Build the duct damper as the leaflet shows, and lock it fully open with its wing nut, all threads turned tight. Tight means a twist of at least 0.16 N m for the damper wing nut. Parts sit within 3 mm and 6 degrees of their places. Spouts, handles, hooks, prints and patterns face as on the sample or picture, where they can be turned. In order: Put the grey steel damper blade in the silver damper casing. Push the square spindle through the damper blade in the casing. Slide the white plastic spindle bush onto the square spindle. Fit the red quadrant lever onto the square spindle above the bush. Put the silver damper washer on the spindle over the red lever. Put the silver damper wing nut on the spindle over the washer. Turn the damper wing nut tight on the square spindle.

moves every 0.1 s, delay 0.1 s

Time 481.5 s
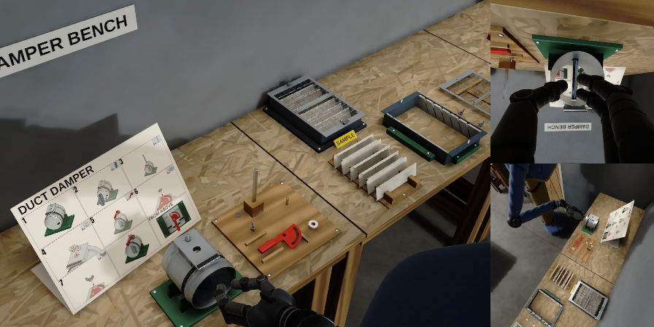C543 R492765435438543566427499432015t500481676i515518678m485518679e650717416

R511483509494497493500e508418543
R510484509494497493500e506413540
R510483509494497493500e504410535
R511484509494497492500e502412529
R511484509493496492500e500418522
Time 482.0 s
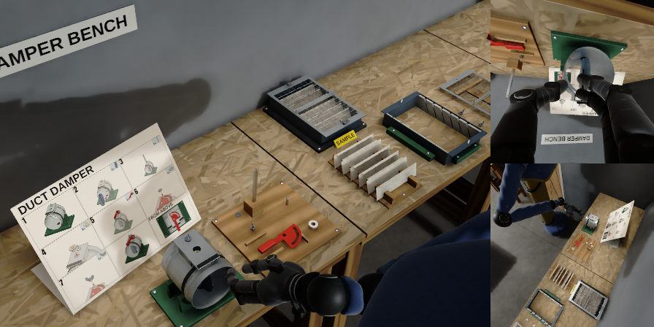C543 R498757440441556558430500428015t500481676i515518678m485518679e654681434

R512485511493497493500e500431514
R512485513493497492500
R511486513494497492500
R511485513494497492500
R510485514493497492500
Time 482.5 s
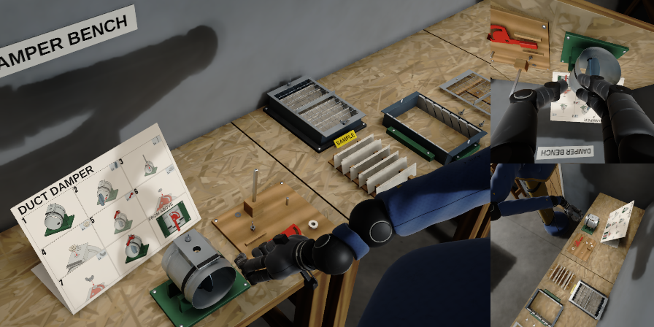C543 R504750446446569549434501425015t500481676i515518678m485518679e653652441

R511482522492496489500
R511479530490495486500
R511478537489494485500
R508480547489493483500
R504483552490492483500
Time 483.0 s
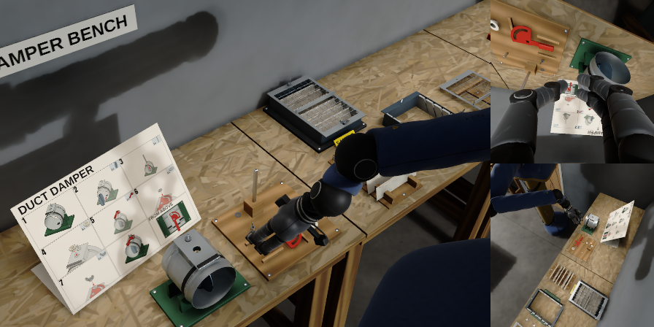C543 R510741459457584533441502419015t500481676i515518678m485518679e653645442

R499488550492493485500
R496492545493494487500
R494495534495495490500e461531515
R495496522497496493500e473508512
R497496513499498495500e482492510
